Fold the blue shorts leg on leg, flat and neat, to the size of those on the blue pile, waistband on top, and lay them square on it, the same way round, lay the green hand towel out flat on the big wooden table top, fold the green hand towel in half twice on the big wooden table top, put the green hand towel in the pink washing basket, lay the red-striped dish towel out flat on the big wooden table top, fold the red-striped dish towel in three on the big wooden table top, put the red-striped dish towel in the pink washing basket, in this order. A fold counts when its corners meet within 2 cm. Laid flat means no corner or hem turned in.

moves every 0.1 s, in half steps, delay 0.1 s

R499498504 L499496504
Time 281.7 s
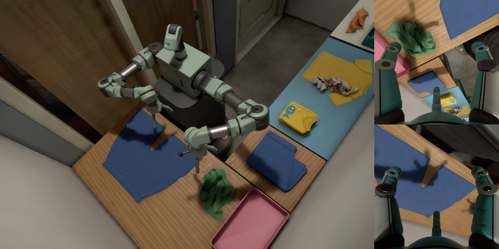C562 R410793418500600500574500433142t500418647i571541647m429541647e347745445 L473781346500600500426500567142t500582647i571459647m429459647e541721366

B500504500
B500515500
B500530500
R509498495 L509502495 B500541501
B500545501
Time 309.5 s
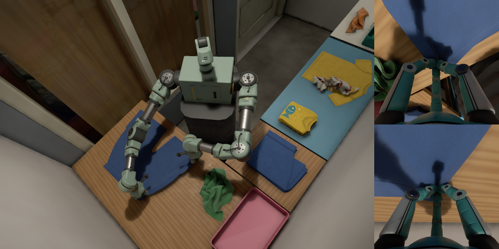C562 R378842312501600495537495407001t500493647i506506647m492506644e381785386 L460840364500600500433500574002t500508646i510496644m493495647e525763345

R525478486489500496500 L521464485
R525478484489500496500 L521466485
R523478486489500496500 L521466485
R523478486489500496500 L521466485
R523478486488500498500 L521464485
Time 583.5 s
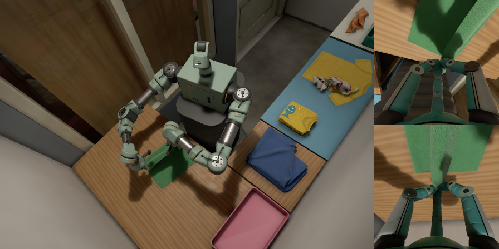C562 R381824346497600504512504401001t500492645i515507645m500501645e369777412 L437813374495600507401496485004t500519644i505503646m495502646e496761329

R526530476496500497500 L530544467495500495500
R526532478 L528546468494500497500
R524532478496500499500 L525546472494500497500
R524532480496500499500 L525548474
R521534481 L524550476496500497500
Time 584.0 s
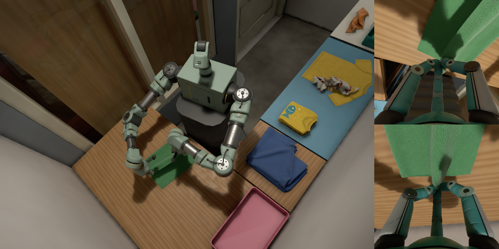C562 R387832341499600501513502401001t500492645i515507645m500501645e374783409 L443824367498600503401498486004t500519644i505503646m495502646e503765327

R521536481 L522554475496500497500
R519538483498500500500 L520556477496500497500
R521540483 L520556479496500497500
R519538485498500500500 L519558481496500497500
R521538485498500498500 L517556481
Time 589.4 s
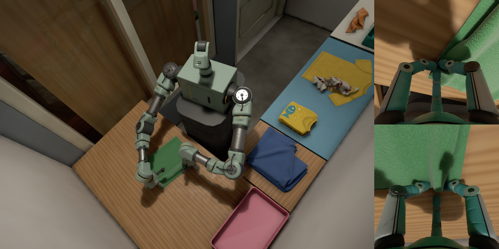C562 R394851328500600501512501401030t500475645i519511644m481511644e390791399 L452851358500600499401500486011t500516643i510494641m489494641e514781327

R503500494m498501502 L506500503t500502503i504497504
R503500494i502501501 Lt500498501i501500502m499499502
L504500503t500498501
R502500500m499501500 Li500500501m499500501
Lt500500501m498499501
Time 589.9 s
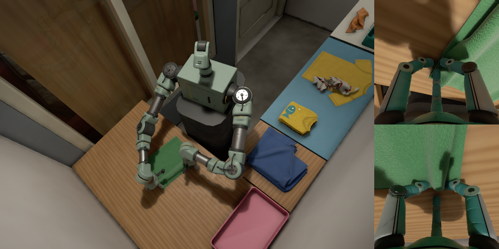C562 R395851327500600501512501401035t500473646i521512646m479512646e392791397 L453851358500600499401499486016t500517646i514492645m487492644e515781327

Li501499501
Lm498499502
Lt500501500
hold
Rt500500501
Li501500501
hold
R502496502 L502498502
R502492502498500500500 L502492502
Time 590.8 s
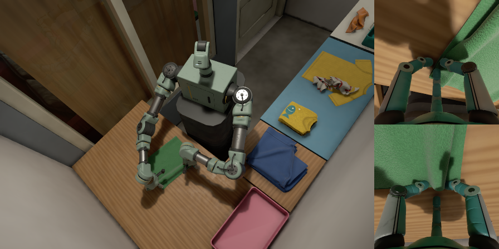C562 R395851326500600501513501401035t500473647i522512646m478513646e392790397 L453851358500600499401499486017t500517646i515491646m486493645e515781327

R501482504 L502482502
R499472504 L502472502502500498500
R499464504 L502464500
R499458504498496500500 L500460500t500505501i503498500m496497501
R499456508498494500500t500494500i507504501m493504501 L500458500500498500500t500513500i511493500m489493500
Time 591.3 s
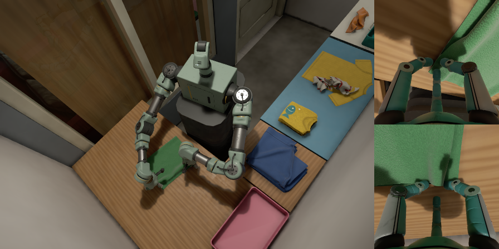C562 R395846326500600500513500401035t500473647i522512646m478513646e390789397 L453846358500600500401500486020t500518646i516491646m484491646e515778326

R498456514500490500500 L496458497500496500500t500515500i513492500m487492500
R495458519500488500500 L497460495500494500500t500511500
R492460525500488500500t500498500 L495460491
R489462531500488500500 L494462489500496500500
R486464536500488500500 L492464487500496500500
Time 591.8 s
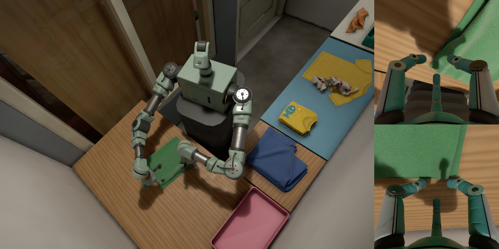C562 R393838330500600499521499402049t500467647i528516647m471517647e384786401 L452838356500600500401500483050t500533646i528484647m472484646e514772325

R485466538500488500500 L490468484500494500500
R483470538500490500500 L492472485
R486476534502492500500 L492478487500496500500
R489482529502494498500 L494482489
R495488519 L497488493500498500500
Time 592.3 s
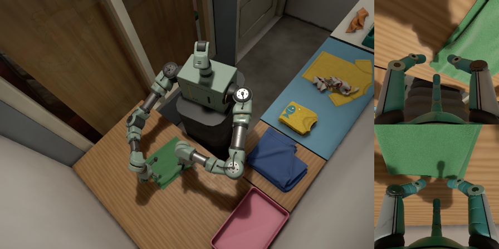C562 R390832337500600499528499404050t500467647i528516647m471517647e377784406 L450832353500600500402500480050t500533647i529483647m471483646e514768325

R496492511500498500500
hold
hold
hold
R502496511500498500500 L499498496500496500500
R501494520500496500500 L498498489500490500500
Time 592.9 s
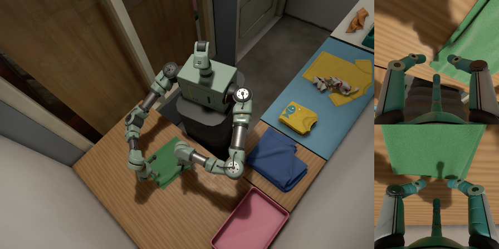C562 R389832339500600499529499404050t500467647i528516647m471517647e376784407 L450832352500600501402500479050t500533647i529483647m471483646e514768324

R498492536500492500500 L493496479500482500500
R496492548500490500500 L493496470498478500500
R498492560500488500500 L488496463498472500500
R496492570500488500500 L483496459498468500500
R500492575502486500500 L477496456500464500500
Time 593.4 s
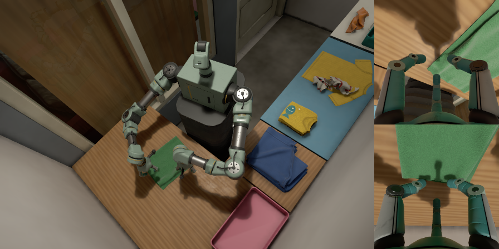C562 R388831349500600499536499407050t500467647i528516647m471517647e368784416 L448831345500600500408500462050t500533647i529483647m471483646e514768324

R499494577502486500500e467506553 L475496457500464500500
R501496577502484500500e471508554 L472498459500464502500
R503498580502484498500e470506556 L470498460498464502500
R505498580500484498500e472504558 L466500460498464502500
R507500580500484498500e474506558 L464502461498464500500
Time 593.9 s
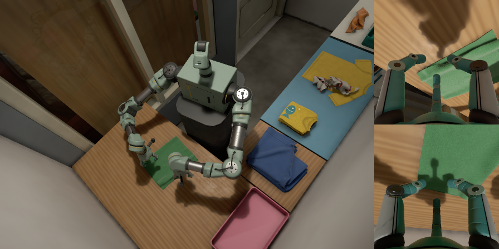C562 R388830366500600500547500412050t500467647i528516647m471517647e361785429 L441831336500600500421500438050t500533647i529483647m471483646e511769325

R508502583500482500500e478508559 L462506463500464500500
R510504583502482500500e480508559 L459510467500466500500
R511506577502484500500 L459512469498468500500
R511506569502486500500 L462512473498472502500
R509506554500488500500 L469510479498476502500
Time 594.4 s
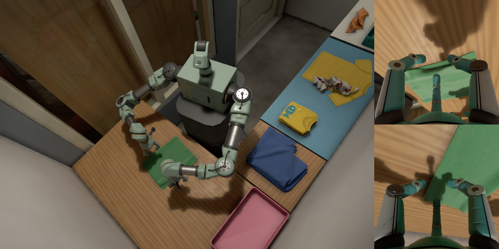C562 R390832383500600500558500418050t500467647i528516647m471517647e356786443 L432834328501600500439500420050t500533647i529483647m471483646e502771328

R509504542 L478506484500482502500
R506500523500496500500
hold
L502498500
L502498500
hold
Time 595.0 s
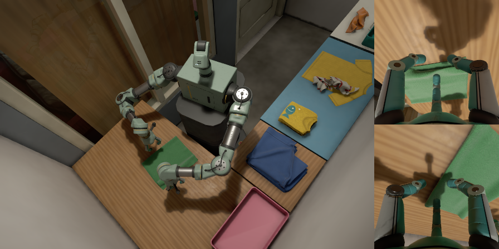C562 R391832388500600500561500420050t500467647i528516647m471517647e355786447 L429835326500600500446500416050t500533647i529483647m471483646e499772330

hold
hold
R504498501
R504498499
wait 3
R506496491t500504500i497498500m504498500 L504496501
